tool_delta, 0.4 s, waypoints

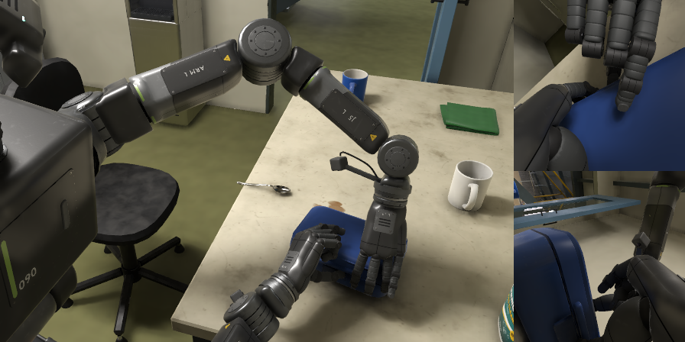R 159 640 646, 88 31 37, -1 -76 65, 44, tips 18 4 124, 15 82 125, 6 44 74, -10 40 66, -21 39 59. L 223 676 654, 9 97 23, 31 -25 92, 96, tips 12 37 105, 34 -101 122, 7 -106 120, -20 -98 119, -32 -125 84. Camera 1471, 0 58 82, 100 -1 0

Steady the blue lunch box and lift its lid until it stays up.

R492515498496498500488t496517500i500500500m500500500r500500501l500500500 L505498519506502502500t494491507i499511502m499511501r501511501l501500500
